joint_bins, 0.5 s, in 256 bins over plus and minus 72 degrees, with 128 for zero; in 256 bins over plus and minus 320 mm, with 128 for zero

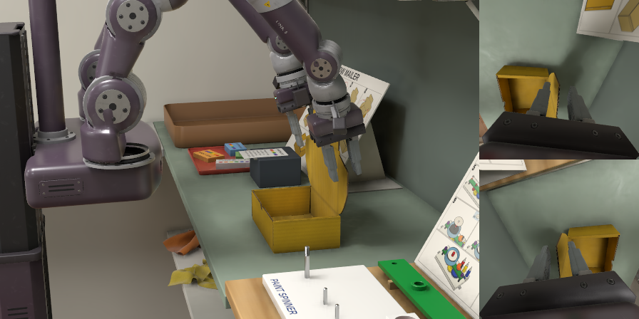R joints 9 15 27 98 21 29 -116, 484 -216 170, 24 14 -96, -97 3 -23, 36. L joints -15 28 9 104 10 24 -86, 496 56 171, 24 -13 -96, 97 -4 24, 35. Torso joints 782. Base. Camera -5 -1613 584, 19 95 -26, 98 -21 -2

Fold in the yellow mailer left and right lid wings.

129 122 131 135 131 124 125 0 126 122 131 137 130 122 130 0 128 128 128 128
